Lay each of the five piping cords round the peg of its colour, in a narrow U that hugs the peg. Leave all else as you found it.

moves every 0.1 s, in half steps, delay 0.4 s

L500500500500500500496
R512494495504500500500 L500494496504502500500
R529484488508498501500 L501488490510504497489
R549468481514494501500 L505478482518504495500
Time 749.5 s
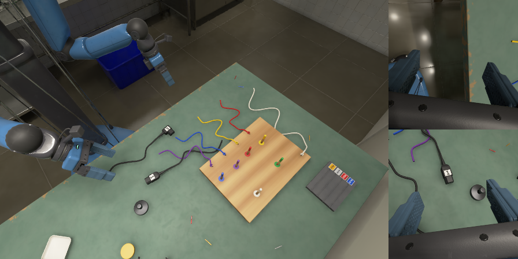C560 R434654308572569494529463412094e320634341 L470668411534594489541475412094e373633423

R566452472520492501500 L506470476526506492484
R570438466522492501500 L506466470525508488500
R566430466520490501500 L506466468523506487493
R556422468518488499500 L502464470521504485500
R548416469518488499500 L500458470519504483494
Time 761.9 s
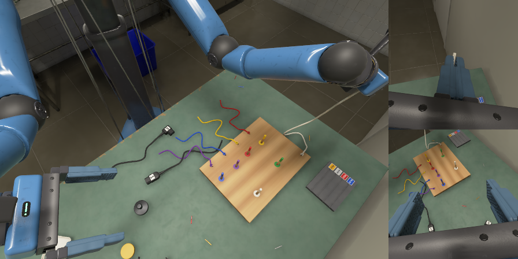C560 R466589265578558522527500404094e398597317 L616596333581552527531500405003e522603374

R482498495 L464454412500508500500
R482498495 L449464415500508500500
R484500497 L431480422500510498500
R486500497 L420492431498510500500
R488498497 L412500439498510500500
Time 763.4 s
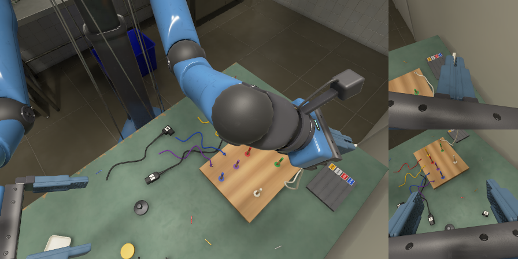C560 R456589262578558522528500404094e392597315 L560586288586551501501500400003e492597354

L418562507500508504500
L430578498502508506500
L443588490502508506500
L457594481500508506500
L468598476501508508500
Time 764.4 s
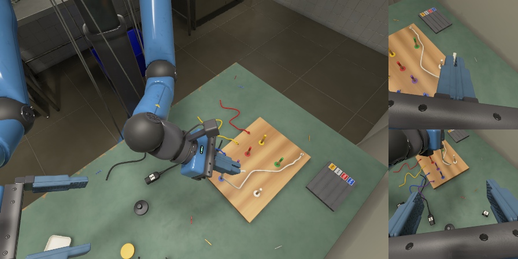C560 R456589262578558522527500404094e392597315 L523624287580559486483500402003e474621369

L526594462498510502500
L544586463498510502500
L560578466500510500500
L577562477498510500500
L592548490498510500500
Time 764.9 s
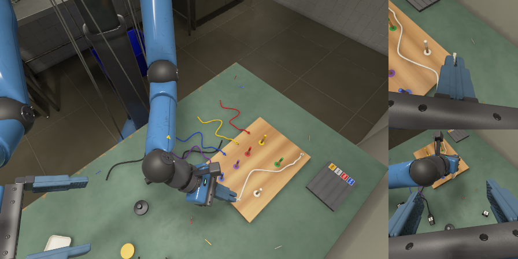C560 R456589262578558522527500404094e392597315 L527655276576561479474500404003e476620369

L599536512
L596524530
L581514539500498500500
L561506538500494500500
L531502522500494498500
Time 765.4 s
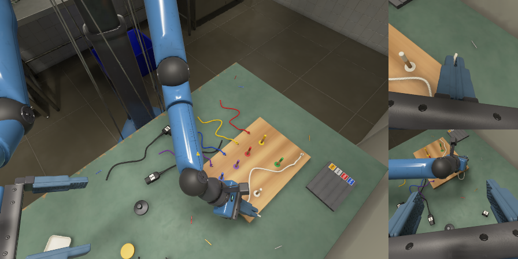C560 R456589262578558522527500404094e392597315 L547669273575561474467500405003e487613364

L508500507
hold
hold
hold
hold
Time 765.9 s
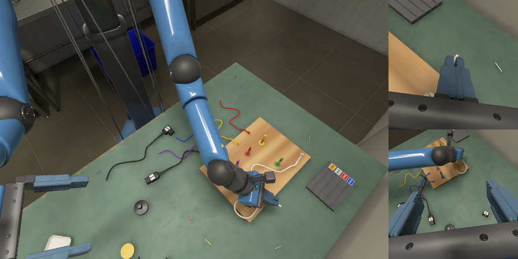C560 R456589262578558522527500404094e392597315 L561672280576561476470500405003e492616368

R500498502
R500498502 L500496500
hold
hold
hold
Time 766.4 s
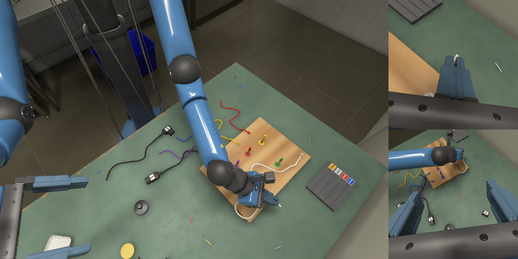C560 R456589262578558522527500404094e392597315 L561672280576560477470500405003e492616368

L523500523500498500500
L547500545500496502500
R500498502 L564500560498496502500
L574498567500494500500
L579500571500492498500
L579500571500492500500
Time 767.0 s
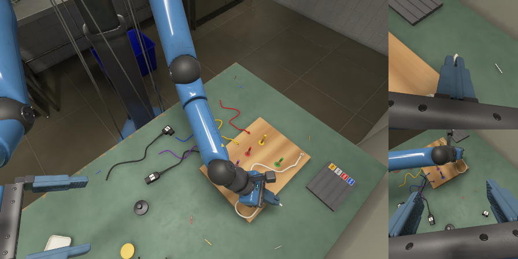C560 R456589262578558522527500404094e392597315 L564671283576561478471501404003e494619372

L577504571500494500500
L574506569500494500500
L574506569500494500500
L572502568500494498500
L564512562500494498500
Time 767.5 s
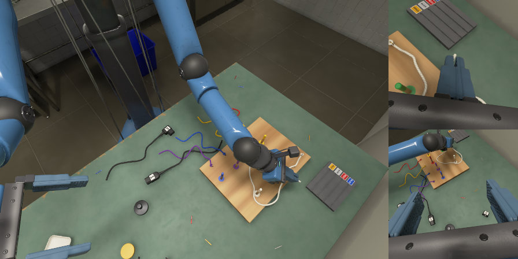C560 R456589263578558522527500404094e392597315 L585672302577561482477500403003e501626383

L558526555500494500500
L555532551500494500500
L553530549500494500500
L543528539
L530528528500498500500
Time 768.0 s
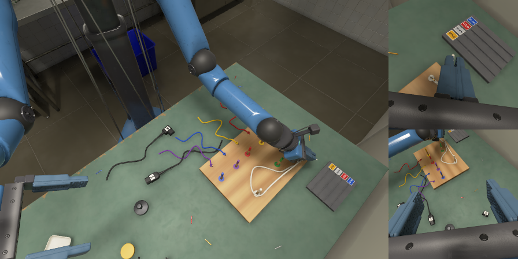C560 R456589263578558522527500404094e392597315 L605675321578561486483500402003e509627390

L521524523
L517518517500498498500
L509512511
hold
hold
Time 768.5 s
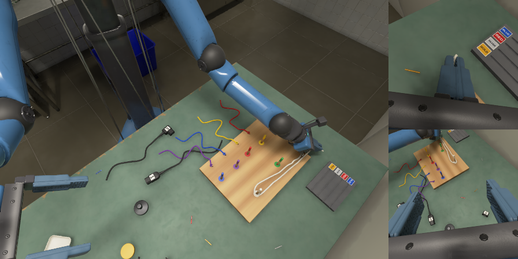C560 R456589263578558522527500404094e392597315 L617684332579561489486500401003e516623391

hold
L502500502500500500500
hold
hold
hold
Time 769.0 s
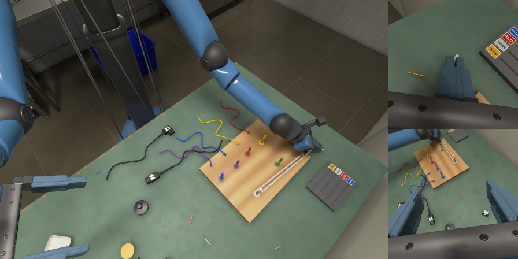C560 R455589262578558522527500404094e392597315 L618685333579560490487500401003e517623391

L502500502500500500520
hold
hold
L502498504
hold
hold
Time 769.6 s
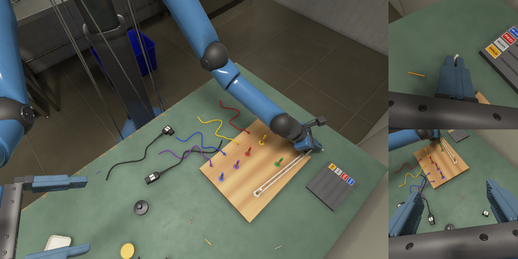C560 R456589262578558522527500404094e392597315 L618686333579561489487499401003e517623391

hold
hold
hold
hold
hold
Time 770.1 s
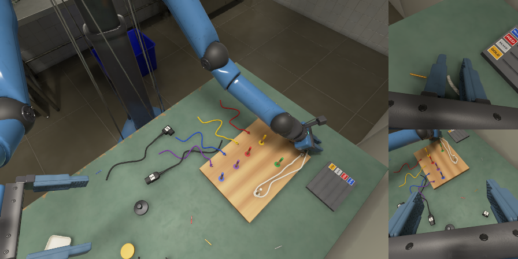C560 R456589263578558522528500404094e392597315 L618686333579561489487500401023e517623391

hold
hold
L498500500
L498500498
hold
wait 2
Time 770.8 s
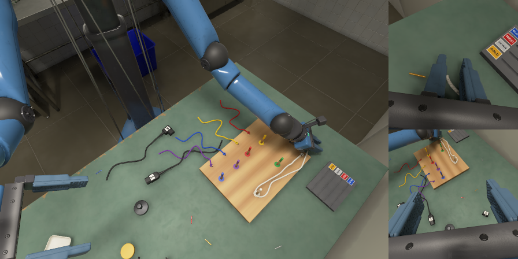C560 R456589262578558522527500404094e392597315 L618686333579561489487500401023e517623391

L484474505
L462450508502500502515
L439448520
L426454531500500502520
L417474543
L415490551500502502500
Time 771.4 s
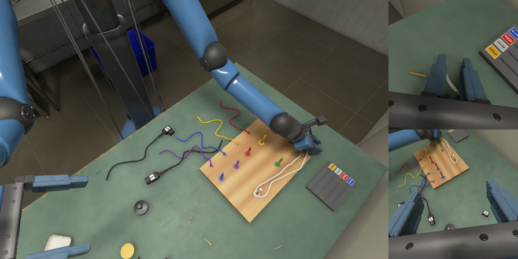C560 R456589262578558522527500404094e392597315 L615682333579561489487500401023e512628394

L411500556502502504500
L411500556502500504500
L411500556500500504500
L409500556500500504500
L409498556502500504500
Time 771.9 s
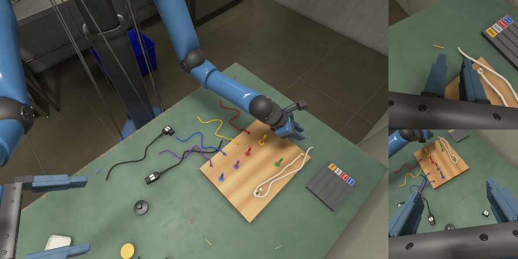C560 R456589262578558522528500404094e392597315 L594674344577563488485500401023e492642411

L409498556502502504500
L411500558
L411500558500500504500
L411500556
L409500556502500504500
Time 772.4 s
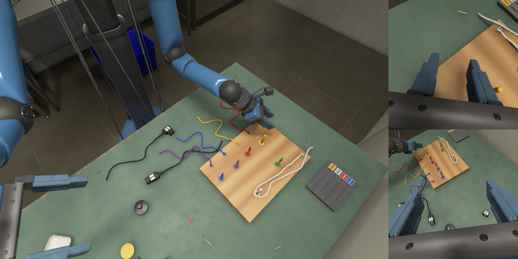C560 R456589262578558522528500404094e392597315 L568673359574566488484500401043e474647430

L409500556502502504500
L411500556500502504500
L411500558500500506500
L413500556502500506500
L427500547
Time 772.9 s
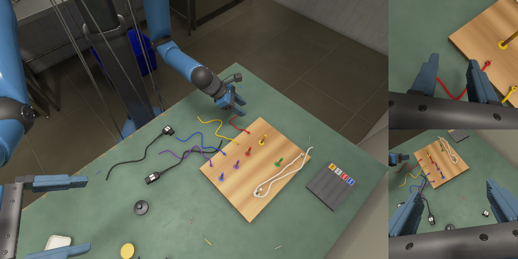C560 R456589262578558522528500404094e392597315 L543673374572568488483500401043e461644453

L446500535500500502500
L471500520500500502500
L490502507
hold
hold
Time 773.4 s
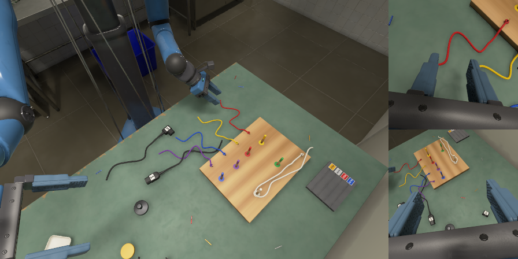C560 R456589263578558522528500404094e392597315 L521672388570571487482500402043e464637474

L518516497500500500486
L540534494
L550542491
R500500500 L549544489500502500500
L540540492
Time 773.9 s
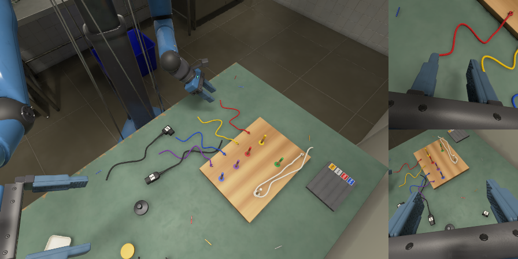C560 R456589262578558522527500404094e392597315 L520674389569571487482500402043e463637475

L528532494
L518528497
L514524497
hold
L500502500
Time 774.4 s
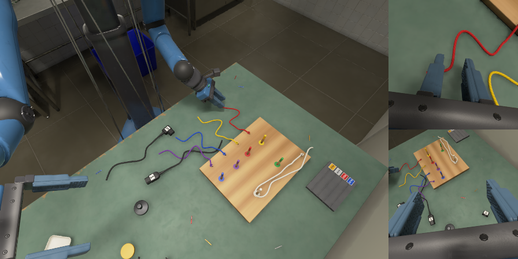C560 R456589262578558522527500404094e392597315 L531685387569571487482500402029e455639466

L500500500500500500471
hold
hold
hold
hold
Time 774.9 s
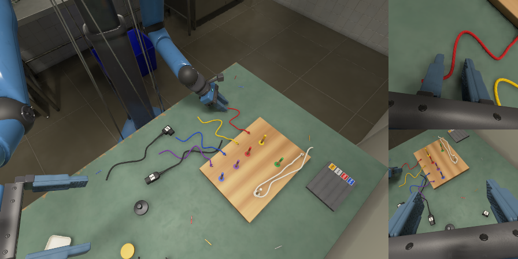C560 R456589263578558522527500404094e392597315 L534689387569571487482500402029e455640464

hold
hold
hold
hold
hold
L510472493500498500500
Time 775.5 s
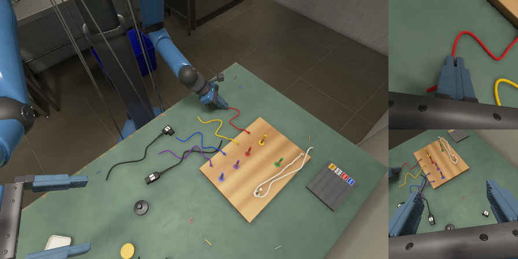C560 R456589263578558522527500404094e392597315 L534689387569571487482500402003e455640464

L523444483500494498500
L544440469500494496500
L565446458500498494500
L577450453500506494500
L579452451500514496500
L577454449498518496500
L571460445498516496500
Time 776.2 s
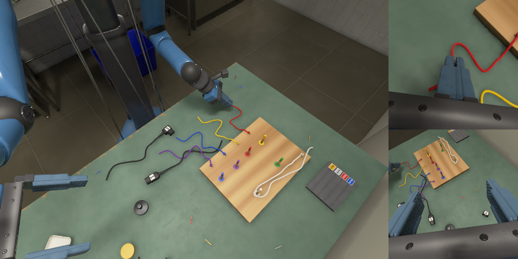C560 R456589263578558522527500404094e392597315 L541678382571570489484500401003e458644454

L552476435500512496500
L527492422500508496500
L496502410498508496500
L472506406498508498500
L464504410498506498500
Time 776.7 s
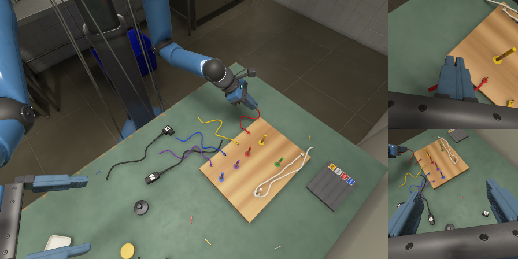C560 R456589263578558522527500404094e392597315 L563666365571567479471500404003e470647435

L473500416498506498500
L501498420500508500500
L525498422500508500500
L526500430498506500500
L508500439498504500500
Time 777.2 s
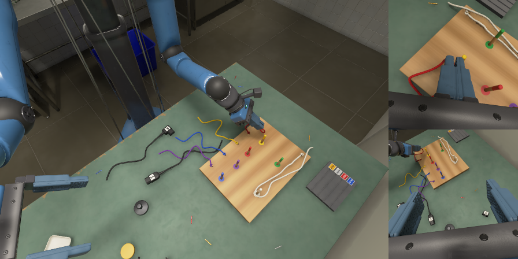C560 R456589262578558522527500404094e392597315 L558667340572565474466500406003e477646423

L474498443500506498500
L445498447500506498500
L434498472500506500500
L438498502500506502500
L446500539500506502500
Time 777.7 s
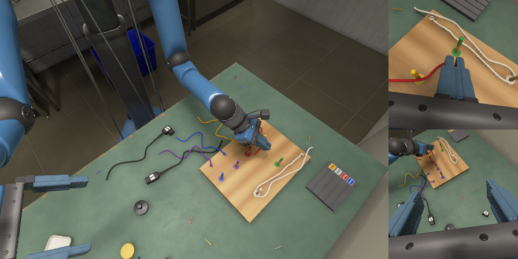C560 R456589262578558522527500404094e392597315 L561667322571564470461500408003e483643409

L458500569500506502500
L485502585500506502500
L514504591500506502500
L530508594502506502500
L536516592502506502500
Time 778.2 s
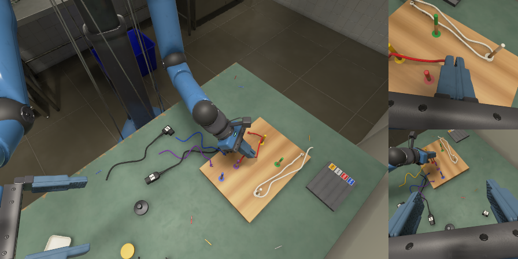C560 R456589262578558522528500404094e392597315 L544667324568565466455500411003e477646418

L531536582500506500500
L524554571500506500500
L517554553502504500500
L510544539502504500500
L508536528
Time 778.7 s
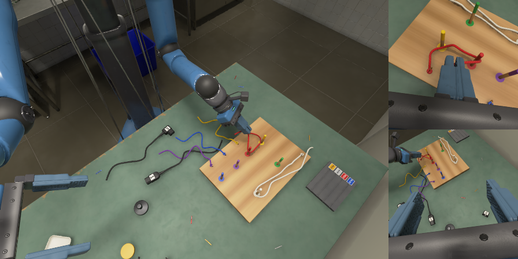C560 R456589263578558522528500404094e392597315 L550670347565566462450500414003e469647437

L505528522500502500500
L503514512
hold
L500500502
hold
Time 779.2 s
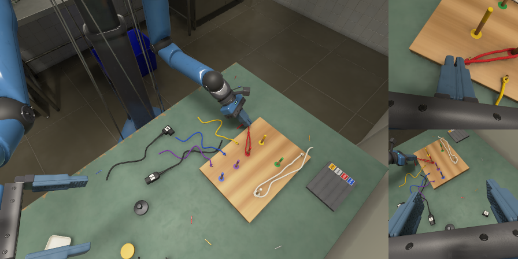C560 R456589263578558522527500404094e392597315 L554683359563567460446500416003e463646443

hold
hold
L500500502500500500520
hold
hold
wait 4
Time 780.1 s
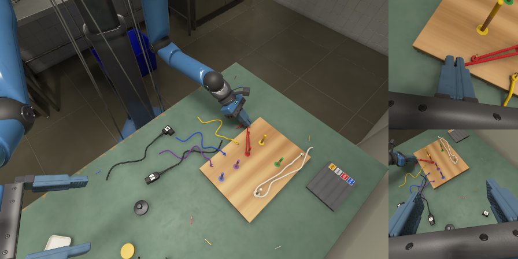C560 R456589263578558522527500404094e392597315 L554684360563567460446500416023e463646443

hold
L487476509500494500500
L471452518500488502513
L453446525500490502500
L440452528502494502520
L424470529502500502500
L414488527502508504500
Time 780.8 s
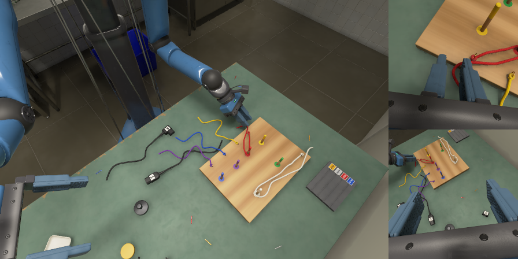C560 R456589262578558522527500404094e392597315 L550677363564567463451500413023e461646445

L407498526502516504500
L405502524502520504500
L405504526502520504500
L405502526502516504500
L409502524502512504500
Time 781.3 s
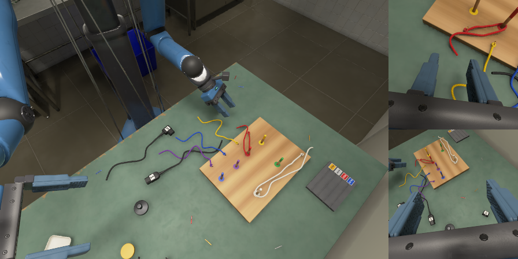C560 R456589262578558522528500404094e392597315 L529672370561569462447500415043e456641463

L417504521502508504500
L429502518500506502500
L439502516
L459502511500502500500
L482500503
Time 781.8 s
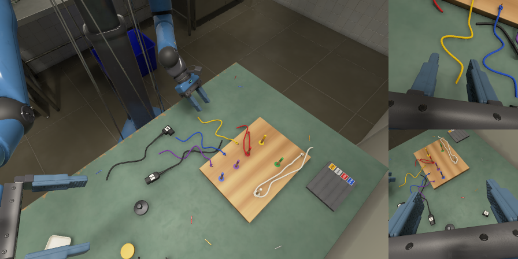C560 R456589263578558522528500404094e392597315 L504672377554572456436500423043e470632483

hold
hold
L502504498500502502486
L513518487
L528532474500504500500
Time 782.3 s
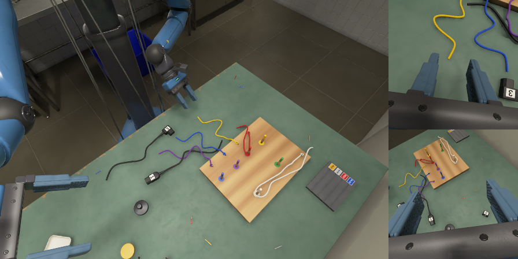C560 R456589262578558522527500404094e392597315 L495672379553572455435500424043e486631483

L536542464500506500500
L538546464500506500500
L530540470
L521532481500504500500
L515528487500504500500
